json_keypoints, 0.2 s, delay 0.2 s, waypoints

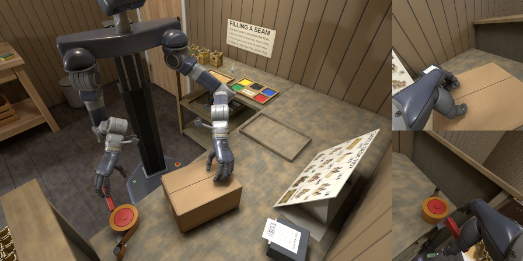R 445 -238 118, 24 -3 -97, 64 -75 18, 96, tips 15 -11 123, 21 100 126, 4 105 125, -13 105 122, -28 103 103. L 604 116 164, 10 -43 -90, -99 2 -12, 48, tips 15 -15 124, 21 -78 125, 4 -78 125, -12 -78 121, -27 -81 109. Base. Camera 1048 -147 862, -67 31 -67, 44 90 -3
{"right": {"points": [416.1, -233.7, 234.4, 407.6, -194.6, 107.2, 481.8, -281.2, 128.6], "thumb": [15.4, -10.7, 123.1], "index": [20.6, 99.9, 126.0], "middle": [4.1, 104.6, 125.3], "ring": [-13.0, 104.7, 121.6], "little": [-28.3, 103.2, 102.9]}, "left": {"points": [592.6, 167.3, 271.4, 570.4, 116.3, 159.8, 637.8, 115.0, 167.6], "thumb": [15.3, -15.2, 123.9], "index": [20.6, -78.3, 125.2], "middle": [4.2, -78.0, 125.1], "ring": [-12.3, -78.1, 121.3], "little": [-27.3, -81.0, 109.2]}, "base": [0.0, 0.0, 0.000]}

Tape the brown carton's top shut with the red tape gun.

{"right": {"points": [406.6, -260.6, 224.5, 399.9, -224.1, 96.5, 466.7, -316.2, 119.3], "thumb": [14.6, -11.2, 123.2], "index": [20.7, 104.0, 124.5], "middle": [3.8, 104.2, 125.6], "ring": [-12.9, 104.9, 121.6], "little": [-28.0, 103.2, 102.7]}, "left": {"points": [594.5, 167.2, 263.9, 570.6, 116.0, 152.8, 637.9, 114.7, 159.5], "thumb": [14.4, -16.2, 124.9], "index": [20.6, -78.1, 125.2], "ring": [-13.0, -74.1, 121.4], "little": [-27.2, -80.6, 108.8]}, "base": [-0.2, -0.5, 0.000]}
